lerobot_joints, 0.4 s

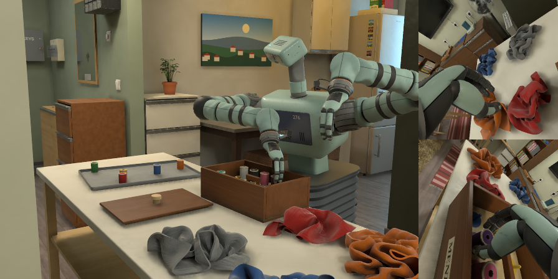R joints 107 21 -77 98 83 -74 78, 446 171 87, 0 1 -100, 65 76 1, 37, tips 13 15 104, 18 64 106, 3 64 105. L joints 111 102 -75 110 113 -94 79, 520 387 261, 0 0 -100, -96 -28 0, 21, tips 12 -23 104, 18 -56 105, 3 -56 105. Torso joints 162. Base. Camera 1515 948 442, -69 -70 -17, -71 70 0
{"right_j1.pos": 106.7, "right_j2.pos": 21.5, "right_j3.pos": -77.2, "right_j4.pos": 98.2, "right_j5.pos": 82.8, "right_j6.pos": -73.9, "right_j7.pos": 78.5, "right_grip.pos": 45, "right_thumb_x.pos": 13.1, "right_thumb_y.pos": 14.6, "right_thumb_z.pos": 104.5, "right_index_x.pos": 17.6, "right_index_y.pos": 64.0, "right_index_z.pos": 105.6, "right_middle_x.pos": 3.2, "right_middle_y.pos": 63.7, "right_middle_z.pos": 105.0, "left_j1.pos": 111.0, "left_j2.pos": 101.9, "left_j3.pos": -74.7, "left_j4.pos": 109.7, "left_j5.pos": 113.2, "left_j6.pos": -93.8, "left_j7.pos": 79.1, "left_grip.pos": 26, "left_thumb_x.pos": 12.4, "left_thumb_y.pos": -22.7, "left_thumb_z.pos": 104.1, "left_index_x.pos": 17.6, "left_index_y.pos": -56.1, "left_index_z.pos": 104.9, "left_middle_x.pos": 2.9, "left_middle_y.pos": -56.0, "left_middle_z.pos": 105.1, "t1.pos": 161.8, "forward.pos": 0.0, "left.pos": 0.0, "turn_left.pos": 0.0}

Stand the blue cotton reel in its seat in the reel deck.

{"right_j1.pos": 108.4, "right_j2.pos": 22.3, "right_j3.pos": -76.1, "right_j4.pos": 98.4, "right_j5.pos": 85.5, "right_j6.pos": -74.9, "right_j7.pos": 78.0, "right_grip.pos": 46, "right_thumb_x.pos": 13.2, "right_thumb_y.pos": 14.3, "right_thumb_z.pos": 104.5, "right_index_x.pos": 17.5, "right_index_y.pos": 64.2, "right_index_z.pos": 105.6, "right_middle_x.pos": 3.2, "right_middle_y.pos": 63.8, "right_middle_z.pos": 105.0, "left_j1.pos": 111.0, "left_j2.pos": 101.9, "left_j3.pos": -74.7, "left_j4.pos": 109.7, "left_j5.pos": 113.2, "left_j6.pos": -93.8, "left_j7.pos": 79.1, "left_grip.pos": 26, "left_thumb_x.pos": 12.8, "left_thumb_y.pos": -23.1, "left_thumb_z.pos": 104.0, "left_index_x.pos": 17.5, "left_index_y.pos": -56.2, "left_index_z.pos": 104.9, "left_middle_x.pos": 2.9, "left_middle_y.pos": -56.0, "left_middle_z.pos": 105.1, "t1.pos": 161.8, "forward.pos": 0.0, "left.pos": 0.1, "turn_left.pos": 0.0}
